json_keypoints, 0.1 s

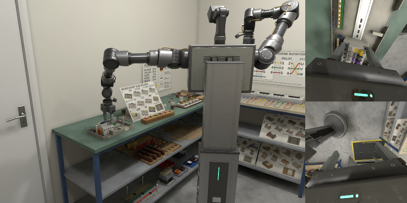R 420 -260 531, 0 0 -100, 90 -44 0, 110. L 158 724 86, 0 1 -100, -56 -83 -1, 65. Base. Camera -1366 238 635, 96 11 -25, 11 -99 -1
{"right": {"points": [420.4, -259.9, 650.8, 361.4, -231.5, 531.1, 478.4, -288.3, 530.6]}, "left": {"points": [158.1, 722.5, 205.6, 134.9, 689.1, 85.1, 182.0, 759.2, 86.1]}, "base": [0.0, 0.0, 0.000]}

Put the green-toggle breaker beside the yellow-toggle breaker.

{"right": {"points": [420.1, -259.8, 650.6, 361.1, -231.4, 530.9, 478.1, -288.1, 530.4]}, "left": {"points": [160.9, 717.8, 241.3, 137.2, 682.3, 120.8, 185.1, 756.3, 121.9]}, "base": [0.1, 0.0, 0.000]}
